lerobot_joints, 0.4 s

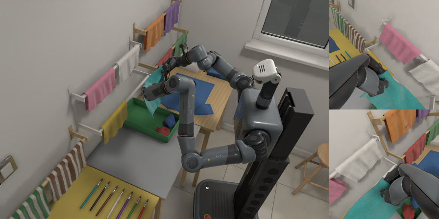R joints 67 69 -28 131 62 -107 158, 560 -172 488, 67 48 -57, 32 -87 -36, 0, tips 17 45 120, 24 58 124, 6 58 124, -13 54 121. L joints 68 29 -22 109 45 -103 123, 611 -1 492, 28 -78 -55, -76 -53 37, 0, tips 17 -44 120, 24 -57 124, 6 -56 124, -13 -52 121. Torso joints 618. Base. Camera 465 1039 1346, 4 -73 -68, -99 -12 7
{"right_j1.pos": 66.7, "right_j2.pos": 69.2, "right_j3.pos": -28.1, "right_j4.pos": 130.9, "right_j5.pos": 62.5, "right_j6.pos": -107.2, "right_j7.pos": 158.2, "right_grip.pos": 0, "right_thumb_x.pos": 16.7, "right_thumb_y.pos": 45.2, "right_thumb_z.pos": 120.2, "right_index_x.pos": 24.5, "right_index_y.pos": 57.8, "right_index_z.pos": 123.8, "right_middle_x.pos": 5.6, "right_middle_y.pos": 58.3, "right_middle_z.pos": 123.9, "right_ring_x.pos": -13.2, "right_ring_y.pos": 53.5, "right_ring_z.pos": 120.9, "left_j1.pos": 67.7, "left_j2.pos": 28.6, "left_j3.pos": -22.2, "left_j4.pos": 109.5, "left_j5.pos": 44.9, "left_j6.pos": -102.9, "left_j7.pos": 122.5, "left_grip.pos": 0, "left_thumb_x.pos": 17.1, "left_thumb_y.pos": -43.9, "left_thumb_z.pos": 120.4, "left_index_x.pos": 24.4, "left_index_y.pos": -57.4, "left_index_z.pos": 123.9, "left_middle_x.pos": 5.6, "left_middle_y.pos": -56.2, "left_middle_z.pos": 123.7, "left_ring_x.pos": -13.0, "left_ring_y.pos": -52.3, "left_ring_z.pos": 121.0, "t1.pos": 617.8, "forward.pos": 0.0, "left.pos": 0.0, "turn_left.pos": 0.0}

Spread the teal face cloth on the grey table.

{"right_j1.pos": 70.1, "right_j2.pos": 60.1, "right_j3.pos": -39.2, "right_j4.pos": 127.9, "right_j5.pos": 54.3, "right_j6.pos": -107.2, "right_j7.pos": 163.4, "right_grip.pos": 0, "right_thumb_x.pos": 20.4, "right_thumb_y.pos": 67.7, "right_thumb_z.pos": 108.3, "right_index_x.pos": 23.5, "right_index_y.pos": 41.2, "right_index_z.pos": 116.8, "right_middle_x.pos": 5.6, "right_middle_y.pos": 49.4, "right_middle_z.pos": 119.8, "right_ring_x.pos": -13.2, "right_ring_y.pos": 53.5, "right_ring_z.pos": 121.0, "left_j1.pos": 59.7, "left_j2.pos": 32.7, "left_j3.pos": -18.4, "left_j4.pos": 110.1, "left_j5.pos": 45.8, "left_j6.pos": -99.1, "left_j7.pos": 115.8, "left_grip.pos": 0, "left_thumb_x.pos": 20.9, "left_thumb_y.pos": -66.0, "left_thumb_z.pos": 109.2, "left_index_x.pos": 22.5, "left_index_y.pos": -40.1, "left_index_z.pos": 116.1, "left_middle_x.pos": 5.6, "left_middle_y.pos": -49.1, "left_middle_z.pos": 120.3, "left_ring_x.pos": -13.3, "left_ring_y.pos": -52.8, "left_ring_z.pos": 121.0, "t1.pos": 618.4, "forward.pos": 0.0, "left.pos": 0.1, "turn_left.pos": 0.0}
